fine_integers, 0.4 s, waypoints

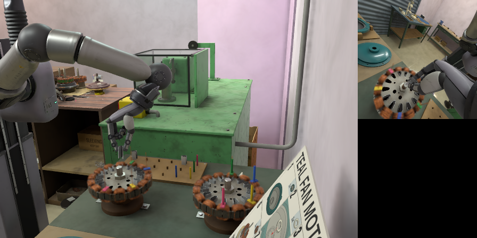R 469 -299 152, 3 -31 -95, -100 -9 0, 1, tips 12 28 105, 13 47 105, 6 37 60, -8 34 53. Base. Camera 712 -982 449, -13 94 -31, 99 13 -3
46889,-29947,15154,21471,-19625,3483,143,1233,2800,10452,1346,4724,10518,574,3683,5994,-840,3389,5278,0,0,0

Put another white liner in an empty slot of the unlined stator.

45264,-34741,11256,18626,-21713,3306,0,1256,3098,10374,1351,4420,10415,571,3678,6028,-842,3388,5308,0,17,-1
